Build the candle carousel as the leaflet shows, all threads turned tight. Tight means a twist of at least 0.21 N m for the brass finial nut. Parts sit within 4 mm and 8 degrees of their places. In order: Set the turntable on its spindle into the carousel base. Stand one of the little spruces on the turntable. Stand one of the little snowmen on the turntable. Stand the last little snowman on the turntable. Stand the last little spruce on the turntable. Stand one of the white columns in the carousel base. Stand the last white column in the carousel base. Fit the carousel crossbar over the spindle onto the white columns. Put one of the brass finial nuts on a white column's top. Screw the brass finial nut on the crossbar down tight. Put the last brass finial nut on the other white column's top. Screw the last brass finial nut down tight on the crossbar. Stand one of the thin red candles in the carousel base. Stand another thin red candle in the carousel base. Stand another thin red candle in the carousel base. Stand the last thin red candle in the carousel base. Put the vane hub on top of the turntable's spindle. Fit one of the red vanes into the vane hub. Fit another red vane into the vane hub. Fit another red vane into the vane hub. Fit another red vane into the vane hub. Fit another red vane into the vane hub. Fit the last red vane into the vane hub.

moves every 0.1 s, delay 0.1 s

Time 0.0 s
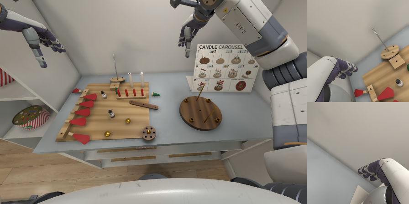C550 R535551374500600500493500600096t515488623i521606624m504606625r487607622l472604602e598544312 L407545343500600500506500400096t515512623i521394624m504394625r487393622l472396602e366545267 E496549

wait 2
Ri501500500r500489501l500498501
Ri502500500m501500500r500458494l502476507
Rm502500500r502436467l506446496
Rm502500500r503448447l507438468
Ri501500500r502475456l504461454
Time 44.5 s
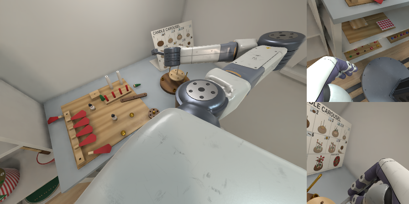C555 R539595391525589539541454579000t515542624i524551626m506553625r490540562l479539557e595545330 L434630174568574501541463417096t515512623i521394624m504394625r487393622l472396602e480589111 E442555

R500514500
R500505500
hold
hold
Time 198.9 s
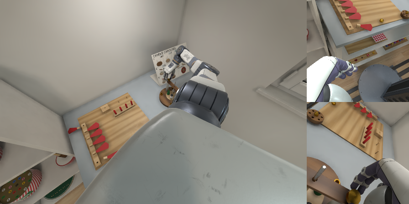C555 R531648412500600500410500456021t514527625i524564625m506564625r490540564l479540558e565586349 L434630174568574501541463417096t515512623i521394624m504394625r487393622l472396602e480589111 E442555

R500501499500553500500t503508498i499496499m500495498r500500497l500500498
R501500499501554500500t503510498r500500497l500500498
R501500499501553500500r500500497l501501498
R500500499501551501500l501501498e511527461
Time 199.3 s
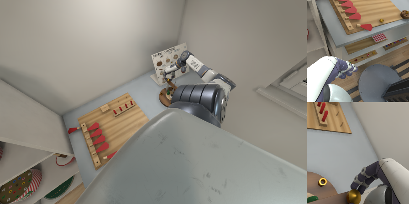C555 R531648412501600500403501525021t514527624i524564625m506564625r490540561l479540555e580591333 L434630174568574501541463417096t515512623i521394624m504394625r487393622l472396602e480589111 E442555

R500500499501551501500r500501498l500501498e497538464
R499500499501551500500e489537471
R499500499500551500500t503508498m499494498r500501498l500500498
R499501499500552500500
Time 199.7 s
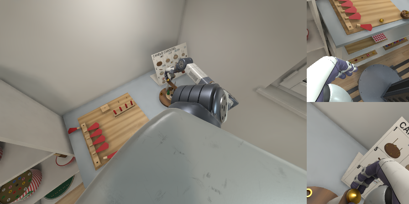C555 R531648412501600500450501587021t514528624i524565626m507565625r490541558l479541553e580605318 L434630174568574501541463417096t515512623i521394624m504394625r487393622l472396602e480589111 E442555

R499501499501556500500
R499500499501557499500m500494498r499501499l500501499
R498500499500558499500
R498500500500557499500
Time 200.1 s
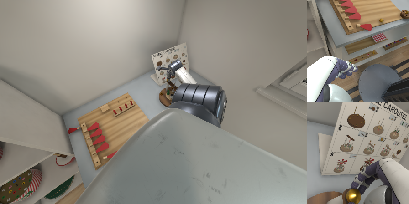C555 R531649412500600500516500599021t515529624i524565626m506564625r490541557l479541551e569615317 L434630174568574501541463417096t515512623i521394624m504394625r487393622l472396602e480589111 E442555

R498500500500557499500r500502499
R498500500500557499500
R498500500500557499500
R498500500500547499500e456494525
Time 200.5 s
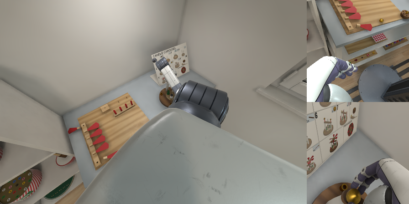C555 R531649412500600500582501557021t516528624i524565626m506564625r490543556l478542551e547621326 L434630174568574501541463417096t515512623i521394624m504394625r487393622l472396602e480589111 E442555

R498500500500526499500
R498500500500508500500
hold
R499500500
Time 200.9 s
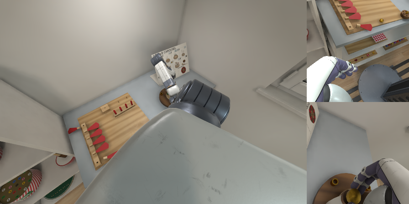C555 R531649412500600500598500518021t515528624i524565626m506564625r490543555l478542551e536619332 L434630174568574501541463417096t515512623i521394624m504394625r487393622l472396602e480589111 E442555

Rt500506499i500496499m500496499
Rt500502500i500498500m500498500
Rt500499500i500501500m500501500
Rt500497500i500503500m500503500
Rt500495500i499505500m500505500
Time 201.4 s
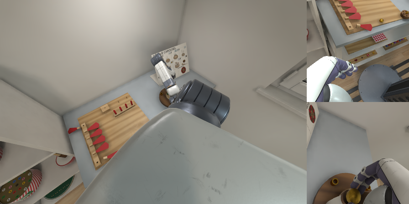C555 R531648412500600500598500518023t515528625i524566626m506565626r490543555l478542551e536619332 L434630174568574501541463417096t515512623i521394624m504394625r487393622l472396602e480589111 E442555

Rt500495500i499505500m500506500r500499502l501498502
Rt500497500i500503500r500498506l500498505
Rr500498505l500499504
R500500500500498500500m500500499r500499507l500499503
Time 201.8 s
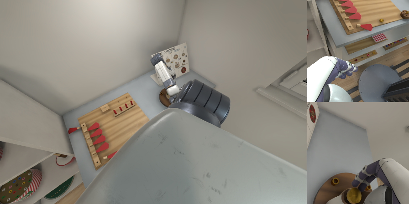C555 R530649412500600500598500518033t515523625i523571626m506571626r490542558l479540553e536619332 L434630174568574501541463417096t515512623i521394624m504394625r487393622l472396602e480589111 E442555

R500499500500480500500i500499500r500499505l500500502
R501498500500459500500r500499504
R502498499500447500500r500500502l501500502
R502498499500444500500r500500501l501500502e556495474
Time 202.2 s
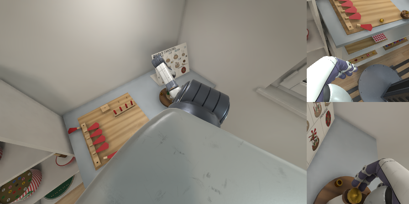C555 R531648412500600499590500545033t515522625i524571626m506571625r490540565l478539556e543620328 L434630174568573501541463417096t515512623i521394624m504394625r487393622l472396602e480589111 E442555

R501499500500443500500
R500499500500443500500l500500502
R500500500500443501500
R500499500500444501500
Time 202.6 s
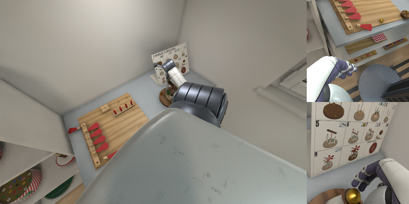C555 R531648412501600499530501595033t515522625i524570626m506571625r490540566l479539559e564617318 L434630174568574501541463417096t515512623i521394624m504394625r487393622l472396602e480589111 E442555

R501499500500446501500
R501499501500447501500
R501499502500449502500
R501499502500450502500
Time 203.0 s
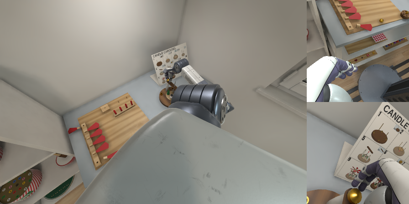C555 R531648412502600499447501585033t515522625i524570626m506571625r490540566l479539559e582601321 L434630174568574501541463417096t515512623i521394624m504394625r487393622l472396602e480589112 E442555

R500499501500450501500
R500499501500448501500
R500500501500446501500
R499500501500445501500
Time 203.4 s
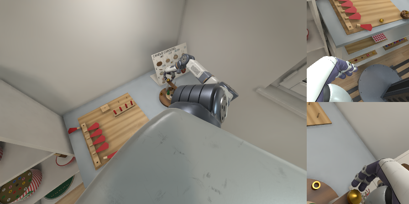C555 R531648412501600500407501537033t515522625i524570626m506571625r490540566l479539559e580595329 L434630174568574501541463417096t515512623i521394624m504394625r487393622l472396602e480589112 E442555

R499500501500447500500t500505500i500494500m500491501
R500500501500452500500m500490501
R501501501500458500500t500505500i500493500m500495500
R501501500500468500500t500501499i500498499m500499499
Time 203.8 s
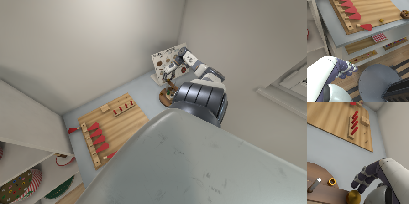C555 R531648412500600500406500465025t515525625i524566626m506565626r490540566l479539559e567587346 L434630174568574501541463417096t515512623i521394624m504394625r487393622l472396602e480589111 E442555

R500500500500483500500t500506499i500497499m500498499r500500499l500500499
R500500500500502500500t500509498i499496498m500496498r500500497l501500497
R500500500500521500500t500507498i499497499
R500501499500533500500t500506499r500500497
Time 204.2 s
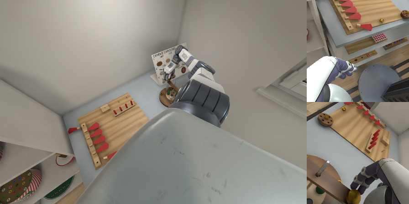C555 R531649412500600500418500442022t516527624i524564625m506564625r490540565l479539558e560585352 L434630174568573501541463417096t515512623i521394624m504394625r487393622l472396602e480589111 E442555

R500500499500542500500m500497499r500500497l500500498
R500500499500550500500l500500498
R501500499501554500500t502508498r500500497l500500498
R501500499501555500500t502509498i500497500m500496499l500501498
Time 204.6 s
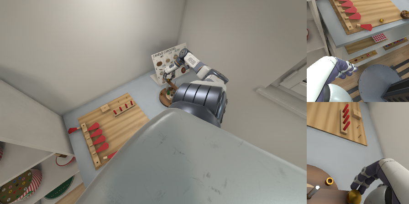C555 R531649412501600500400501505022t514526624i523563625m506564625r490540561l479539555e578592335 L434630174568574501541463417096t515512623i521394624m504394625r487393622l472396602e480589111 E442555

R500500499501554500500t503509498r500501497l500501498e519522459
R500500499501552500500i499495499l500501498e501536461
R500500499501552500500m500494498l500501498e490539467
R499500499500553500500t503507499r499501498
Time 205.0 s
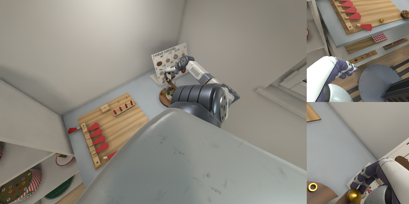C555 R531648412501600500424501565021t514528624i524564626m506565626r490541558l479540553e582599323 L434630174568574501541463417096t515512623i521394624m504394625r487393622l472396602e480589111 E442555

R499500499500553500500
R499500499501554500500e468532491
R499500499501556499500
R498500499500557499500r500502499l500501499
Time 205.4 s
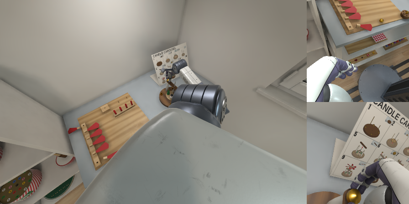C555 R531649412500600500488500599021t515528624i524565626m506564626r490542557l478541552e573612316 L434630174568574501541463417096t515512623i521394624m504394625r487393622l472396602e480589111 E442555

R498500500500557499500
R498500500500557499500
R498500499500557499500e445507527
R498500500499557500500
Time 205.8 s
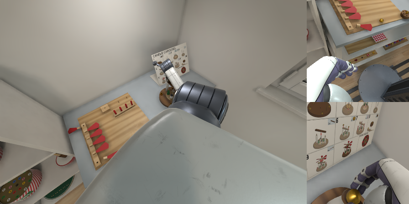C555 R531649412500600500571500571021t516528625i524565626m506564625r490543556l478542551e547622323 L434630174568574501541463417096t515512623i521394624m504394625r487393622l472396602e480589111 E442555

R498500500499553500500
R497500499499535499500
hold
hold
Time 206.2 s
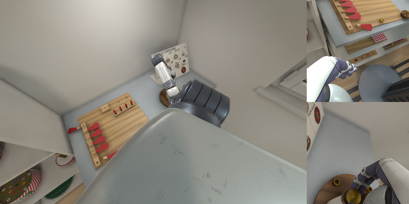C555 R531649412499600500598500520021t516528625i524564626m506564625r490543556l478542551e534620330 L434629174568574501541463417096t515512623i521394624m504394625r487393622l472396602e480589111 E442555

Rt500507498
R498500500
Rt500504499i500497499m500498499
Rt501500500i500500501m500499500
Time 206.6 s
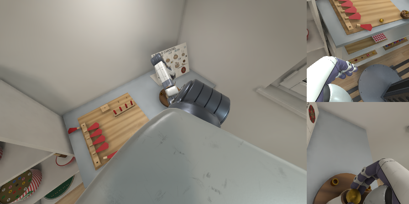C555 R531649412500600500598500518021t516528624i524564626m506564625r490543556l478542551e533620331 L434629174568574501541463417096t515512623i521394624m504394625r487393622l472396602e480589111 E442555

Rt500498500i500502500m500502500
Rt500495500i500504500m500504500
Rt500494500i500506499m500507499r500499502l500499501
Rt499497500r500496504l501497503
Rr500499505l500498504
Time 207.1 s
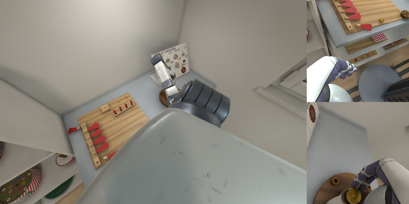C555 R530649412500600500598500518032t516523624i524570626m506570625r490543557l478542551e533620331 L434630174568574501541463417096t515512623i521394624m504394625r487393622l472396602e480589111 E442555

Ri499500500m501500500r500499503l501498506
R501499500500489500500i500499500r500501505
R501498500500469500500i500499500l501500504e532505484
R501498500500453500500
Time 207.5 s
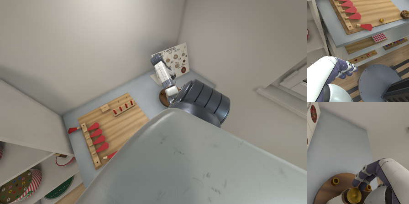C555 R530649412500600499597500523033t515523624i523571625m507571625r490541561l478539557e534620330 L434630174568574501541463417096t515512623i521394624m504394625r487393622l472396602e480589111 E442555

R501498499500447500500r500500502l500500502
R501499499500446501500
R500499500500446501500e553489478
R500500500500446501500r500499501
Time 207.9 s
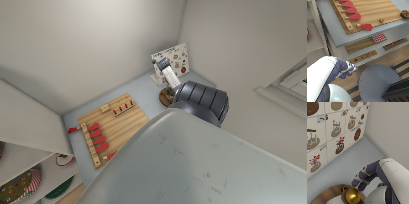C555 R531648412501600499559500581033t515523624i524571625m507571625r490541565l478539559e553621321 L434630174568574501541463417096t515512623i521394624m504394625r487393622l472396602e480589112 E442555

R501499500500446500500
R501500500501446501500t500510500i500490500m500490500
R501501501501446501500t500505500i500498500m499499500l501500499
R501501501501458501500i500496500m499497500l501500500
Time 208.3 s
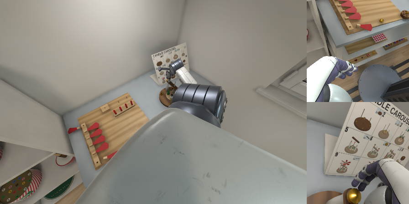C555 R531648412501600499486501599030t515524624i524569626m507569625r490540566l478539560e573612316 L434630174568574501541463417096t515512623i521394624m504394625r487393622l472396602e480589111 E442555

R500500501500478501500i500498500
R500500500500505501500t500505499i499495499m500496499r500500499l500500499
R500500500500531501500t500510498i499494499m500495499r500500497l500500497
R500501499500547500500t500508498i499496499
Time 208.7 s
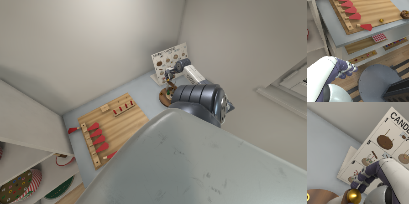C555 R531648412501600500455500589023t515527625i524565626m506566625r490540566l479539559e579606317 L434629174568574501541463417096t515512623i521394624m504394625r487393622l472396602e480589111 E442555

R500500500500553500500t501506499r500500497l501500497
R500500500500554500500i499495499r500500497l501501497
R500500500500555499500t502506498m500495498
R500500500500554499500t501507498r500500497l500500498
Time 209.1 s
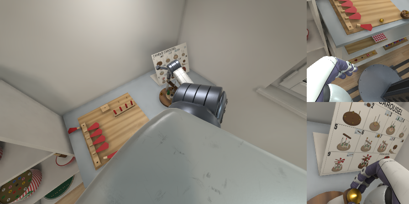C555 R531648412499600500533500594022t515529624i524565626m506566625r490540561l479540555e560619318 L434629174568574501541463417096t515512623i521394624m504394625r487393622l472396602e480589111 E442555

R500500500500554499500r500501497l500500498
R500500500500553499500l500500498
R500500500499553500500r500501498l500501498e450494529
R500500499499542500500
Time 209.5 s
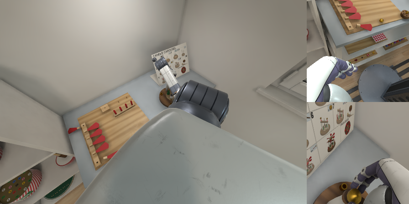C555 R531649412500600500585500553021t515529624i524565626m506566625r490541558l479540553e544622325 L434629174568574501541463417096t515512623i521394624m504394625r487393622l472396602e480589111 E442555

R500500499500522499500t502507498i499495498r500501498l500501499
hold
hold
Rt503507499r499501499l500501499
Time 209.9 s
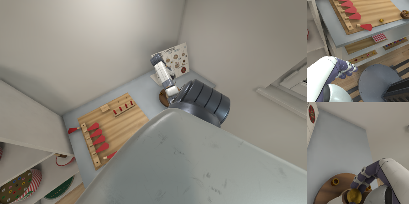C555 R530649412500600500598500517021t514529624i524565625m506566625r490542556l478541551e534620331 L434630174568574501541463417096t515512623i521394624m504394625r487393622l472396602e480589111 E442555

Rt502505499i499496499m500497499
Rt501502500i500498500m500499500r500501500l500500501
Rt500499500i500501500m500501500r501499500l500499501
Rt500497500i500503500m500503500
Rt500497500m500503500r500499500
hold
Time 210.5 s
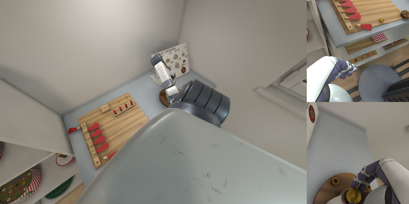C555 R530649412500600500598500518025t514527624i524568626m506568625r491542556l478541552e534620331 L434630174568574501541463417096t515512623i521394624m504394625r487393622l472396602e480589111 E442555

Rt500498500i500502500r500500501
Rr500499504l501500502
R500500500500497500500t501498500r500499503l501499505
R500499500499482500500i499500500r499499506l500500504
R501499500499466500500l500499502
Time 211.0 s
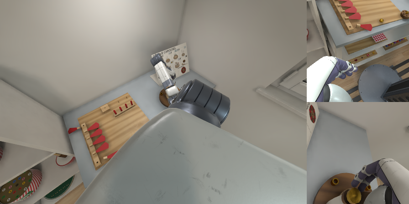C555 R531649412500600500598500519030t514525624i524570626m506570625r491541559l478540554e534620331 L434630174568574501541463417096t515512623i521394624m504394625r487393622l472396602e480589111 E442555

R502498500500456500500r500499503l500500502
R501499499500454501500r500500502e547500477
R500499499500454501500r500500502
R500500500500454501500r500500502l500500502
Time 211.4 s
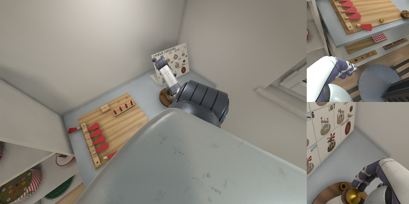C555 R531648412501600499567500574030t515524624i523570626m506570625r490540564l478540557e554621321 L434630174568574501541463417096t515512623i521394624m504394625r487393622l472396602e480589112 E442555

R500501500500454501500r500500502
R500501500501457501500t500504500i500494500m500495500l501499502e540484487
R501500500501473501500
Ri500494500m500495500
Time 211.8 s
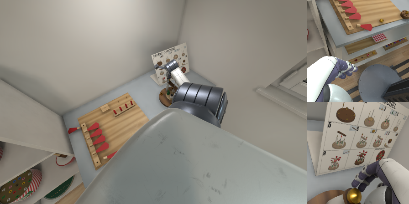C555 R531649412501600499517500598029t515525624i523569626m506569625r490540566l478540559e566617317 L434630174568574501541463417096t515512623i521394624m504394625r487393622l472396602e480589111 E442555

Rt500504500i500499499m500501499
R499501500500500500500t500499500i500497499m500499499
Rt501511497i499492498m500494498r500501499l500500499
Rt502521493i498487497m499487496r500500497l500500497
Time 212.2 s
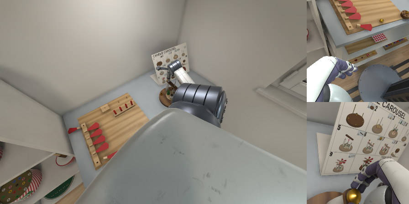C555 R531649412501600500508500600024t515527624i524566625m506567625r490540566l479539560e569615316 L434630174568574501541463417096t515512623i521394624m504394625r487393622l472396602e480589111 E442555

Rt503529489i498483495m499484494l501500497
R500500499500501500500t503525491i498486495m499487495r500500497
R500500499500508500500t502520494i498489497m500490497r500500497l501501497
R500501499500516500500
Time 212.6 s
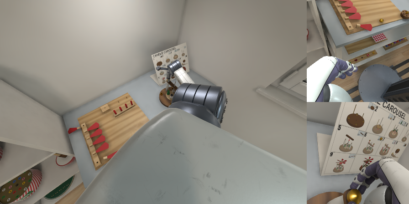C555 R531649412500600500510500600019t515530624i524564625m505564625r490540563l479539557e568616316 L434630174568574501541463417096t515512623i521394624m504394625r487393622l472396602e480589111 E442555

R500501499500520500500t503523492i498488496m500488495r500500497
R501502499499521500500t504525490i498486495m500486494r500500497l500500498
R501502500499521500500t505528489i497484494m500484493l500500498
R500502499499520500500r500501497l500500498
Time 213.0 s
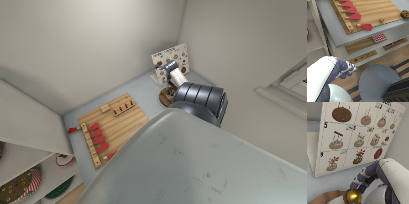C555 R531649412500600500533500594019t514530624i524563625m506565625r490540560l479540554e563619317 L434630174568574501541463417096t515512623i521394624m504394625r487393622l472396602e480589111 E442555

R500502499500520500500l500501498
R500502499500521500500
R501502499499521500500
R501502499499521499500t507528489r499501499l500501499
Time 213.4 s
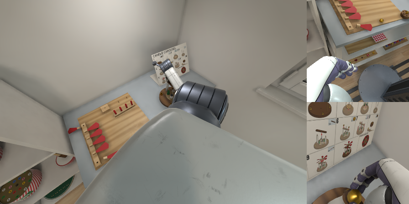C555 R530649412500600501558500581019t512530624i524563625m507565625r490541557l479541552e554621320 L434630174568574501541463417096t515512623i521394624m504394625r487393622l472396602e480589111 E442555

R500502499499521499500e482500510
R500502498499521500500
R501502498499521500500t509528489r500502499
R500502498500521500500
